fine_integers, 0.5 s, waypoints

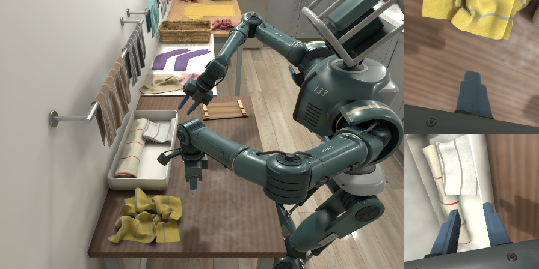R 540 -191 160, 58 0 -82, -82 0 -58, 32. L 498 189 125, 0 -1 -100, 10 -99 1, 0. Base. Camera 459 842 819, 1 -80 -61, -100 0 -2
53997,-19141,16042,-18718,18692,-5983,3202,49788,18862,12502,31314,1585,32,0,0,0,0

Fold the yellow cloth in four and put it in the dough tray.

53991,-19135,16048,-18718,18687,-5979,3202,54504,13522,6238,30969,314,121,0,-1,-3,0
